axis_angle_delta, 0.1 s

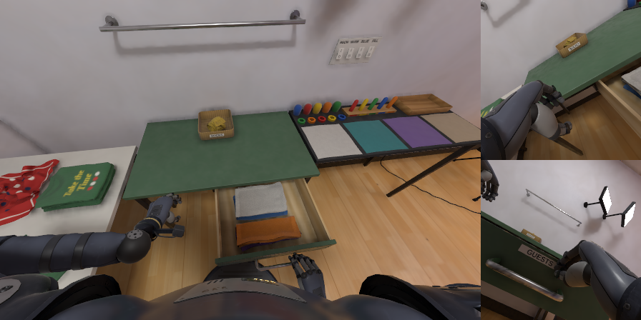R 199 -196 752, 80 30 -52, 53 8 85, 0, tips 15 44 124, 21 54 125, 4 50 125, -12 51 122, -28 53 109. L 352 238 859, 26 -11 -96, -96 -15 -24, 42, tips 15 -18 124, 21 -75 125, 4 -75 125, -13 -76 122, -28 -78 109. Base. Head 0 52. Camera 125 0 1457, 62 0 -79, 0 -100 0

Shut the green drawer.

right position: 0.0 0.0 -0.1; thumb: 0.0 0.4 -0.1; index: 0.0 -0.3 -0.1; middle: 0.0 -0.1 -0.1; ring: 0.0 0.1 0.0; little: 0.0 0.1 0.0
left position: 0.0 0.0 -0.1; rotation: 0.06 -1.00 0.00 0.3; gripper: 4.2; thumb: 0.0 0.0 0.0; index: 0.0 -0.1 0.0; middle: 0.0 -0.1 0.0; ring: 0.0 0.0 0.0; little: 0.0 0.0 0.0
base: 0.0 0.0 0.0
head: 0.1 0.0
